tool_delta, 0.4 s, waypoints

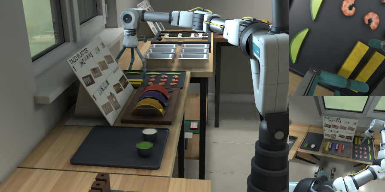R -87 576 1826, 0 100 0, -17 0 -98, 127, tips 0 53 154, 68 39 199, -68 40 199. Camera 614, -2 36 93, 100 4 0

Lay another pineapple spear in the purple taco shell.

R500500511500500500499t500500500i501500500m500500500
